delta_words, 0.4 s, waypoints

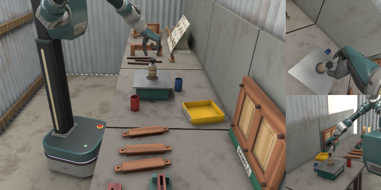R 52 410 1183, 0 100 0, 99 0 16, 28, tips 15 17 125, 15 76 126, 6 44 75, -10 40 66, -21 39 60. Base. Camera 634, 1 48 87, 100 -1 0

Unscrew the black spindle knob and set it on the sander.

R right 2 near 1 cw 39 tipright 1 open 1t500500500i500500500m500500500r500500500l500500500 B500500500
